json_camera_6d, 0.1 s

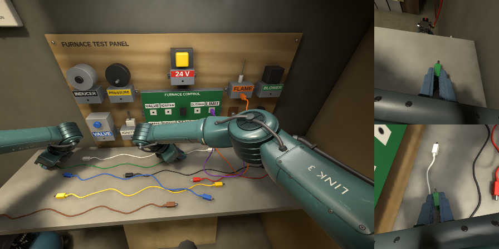R -21 121 606, 51 43 75, 48 58 -66, 12. L -520 147 564, -71 56 42, 4 -57 82, 12. Base. Head 0 35. Camera 480, 0 -81 -58
{"right": {"position": [-0.021, 0.121, 0.606], "rotation": [0.715, -0.693, -0.093, 0.476, 0.580, -0.661], "gripper": 0.012}, "left": {"position": [-0.520, 0.147, 0.564], "rotation": [-0.702, -0.599, -0.384, 0.038, -0.571, 0.820], "gripper": 0.012}, "base": [0.000, 0.000, 0.000], "head": [0.000, 0.619]}

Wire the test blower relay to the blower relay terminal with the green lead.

{"right": {"position": [-0.018, 0.088, 0.578], "rotation": [0.716, -0.692, -0.093, 0.475, 0.581, -0.661], "gripper": 0.000}, "left": {"position": [-0.506, 0.109, 0.536], "rotation": [-0.698, -0.628, -0.344, 0.107, -0.568, 0.816], "gripper": 0.000}, "base": [0.000, 0.000, 0.000], "head": [0.000, 0.619]}
